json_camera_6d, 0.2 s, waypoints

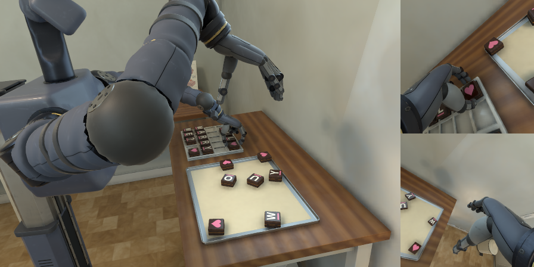R 101 -80 628, 10 91 41, 99 -11 1, 96, tips 15 -12 123, 21 106 124, 4 106 125, -13 107 122, -28 104 102. L 143 38 1261, 10 91 41, -98 15 -9, 47, tips 15 -16 124, 24 -77 125, 6 -78 125, -10 -41 63, -22 -41 57. Camera 601, -10 -91 -41
{"right": {"position": [0.101, -0.080, 0.628], "rotation": [-0.054, -0.404, 0.913, 0.993, -0.114, 0.008], "gripper": 0.096, "thumb": [0.015, -0.012, 0.123], "index": [0.021, 0.106, 0.124], "middle": [0.004, 0.106, 0.125], "ring": [-0.013, 0.107, 0.122], "little": [-0.028, 0.104, 0.102]}, "left": {"position": [0.143, 0.038, 1.261], "rotation": [0.144, 0.395, -0.907, -0.984, 0.153, -0.090], "gripper": 0.047, "thumb": [0.015, -0.016, 0.124], "index": [0.024, -0.077, 0.125], "middle": [0.006, -0.078, 0.125], "ring": [-0.010, -0.041, 0.063], "little": [-0.022, -0.041, 0.057]}}

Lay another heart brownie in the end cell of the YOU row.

{"right": {"position": [0.101, -0.080, 0.628], "rotation": [-0.053, -0.404, 0.913, 0.994, -0.113, 0.008], "gripper": 0.096, "thumb": [0.015, -0.012, 0.123], "index": [0.021, 0.106, 0.124], "middle": [0.004, 0.106, 0.125], "ring": [-0.013, 0.107, 0.122], "little": [-0.028, 0.104, 0.102]}, "left": {"position": [0.141, 0.023, 1.244], "rotation": [0.150, 0.394, -0.907, -0.983, 0.155, -0.095], "gripper": 0.051, "thumb": [0.015, -0.013, 0.124], "index": [0.024, -0.080, 0.125], "middle": [0.006, -0.081, 0.125], "ring": [-0.010, -0.041, 0.065], "little": [-0.022, -0.041, 0.057]}}
